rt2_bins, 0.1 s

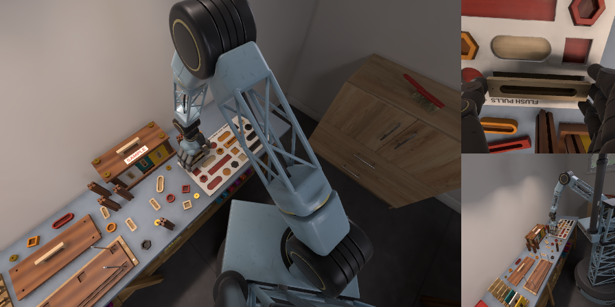R 458 454 831, 0 0 -100, -81 59 0, 147, tips 0 -86 177, 30 79 180, 0 85 177, -30 79 179. Base. Camera 5 213 1723, 48 7 -87, 14 -99 0

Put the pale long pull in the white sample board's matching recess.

0 128 129 126 128 128 128 34 128 128 128 128 128 128 128 128 128 128 128 128 128 128 128
